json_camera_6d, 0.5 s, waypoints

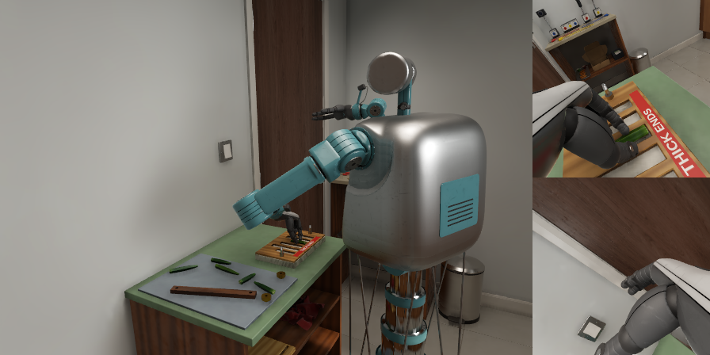R 212 -256 1507, -98 11 -15, -15 1 99, 96, tips 15 -12 123, 21 106 124, 4 106 125. L 122 236 1446, 33 94 5, -52 22 -82, 5, tips 15 -32 124, 16 -61 125, 6 -44 74. Base. Camera 615, -4 -97 -23
{"right": {"position": [0.212, -0.256, 1.507], "rotation": [-0.111, -0.994, -0.012, -0.153, 0.005, 0.988], "gripper": 0.096, "thumb": [0.015, -0.012, 0.123], "index": [0.021, 0.106, 0.124], "middle": [0.004, 0.106, 0.125]}, "left": {"position": [0.122, 0.236, 1.446], "rotation": [0.786, -0.245, -0.568, -0.524, 0.223, -0.822], "gripper": 0.005, "thumb": [0.015, -0.032, 0.124], "index": [0.016, -0.061, 0.125], "middle": [0.006, -0.044, 0.074]}, "base": [0.000, 0.000, 0.000]}

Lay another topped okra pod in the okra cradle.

{"right": {"position": [0.212, -0.256, 1.507], "rotation": [-0.111, -0.994, -0.012, -0.153, 0.005, 0.988], "gripper": 0.096, "thumb": [0.015, -0.012, 0.123], "index": [0.021, 0.106, 0.124], "middle": [0.004, 0.106, 0.125]}, "left": {"position": [0.121, 0.205, 1.438], "rotation": [0.786, -0.245, -0.568, -0.524, 0.223, -0.822], "gripper": 0.005, "thumb": [0.015, -0.032, 0.124], "index": [0.016, -0.061, 0.125], "middle": [0.006, -0.044, 0.074]}, "base": [0.000, 0.000, 0.000]}
